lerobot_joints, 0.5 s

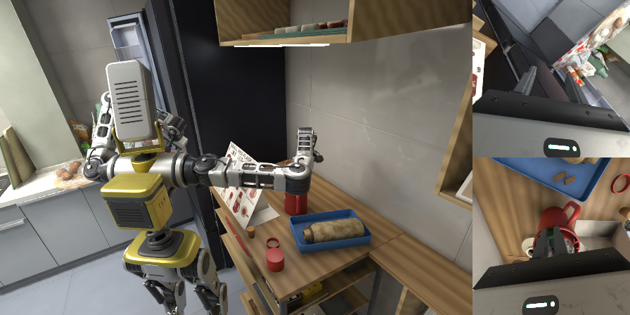R joints 110 100 -105 95 87 -96 -55, 306 -561 1023, 0 0 -100, -77 64 0, 12. L joints 136 5 -106 116 -77 100 -96, 359 68 1169, 50 50 -70, 8 78 62, 58. Torso joints 467. Base. Camera -635 -503 1630, 86 22 -46, 19 -97 -12
{"right_j1.pos": 110.3, "right_j2.pos": 99.9, "right_j3.pos": -104.8, "right_j4.pos": 95.2, "right_j5.pos": 87.1, "right_j6.pos": -95.6, "right_j7.pos": -54.6, "right_grip.pos": 11, "left_j1.pos": 136.0, "left_j2.pos": 4.8, "left_j3.pos": -106.4, "left_j4.pos": 116.3, "left_j5.pos": -77.4, "left_j6.pos": 100.2, "left_j7.pos": -96.0, "left_grip.pos": 52, "t1.pos": 467.3, "forward.pos": 0.0, "left.pos": 0.0, "turn_left.pos": 0.0}

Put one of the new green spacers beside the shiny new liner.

{"right_j1.pos": 110.5, "right_j2.pos": 99.9, "right_j3.pos": -104.2, "right_j4.pos": 95.2, "right_j5.pos": 87.1, "right_j6.pos": -96.4, "right_j7.pos": -54.6, "right_grip.pos": 22, "left_j1.pos": 136.0, "left_j2.pos": 4.8, "left_j3.pos": -106.4, "left_j4.pos": 116.3, "left_j5.pos": -77.4, "left_j6.pos": 100.2, "left_j7.pos": -96.0, "left_grip.pos": 52, "t1.pos": 467.4, "forward.pos": 0.0, "left.pos": 0.0, "turn_left.pos": 0.0}
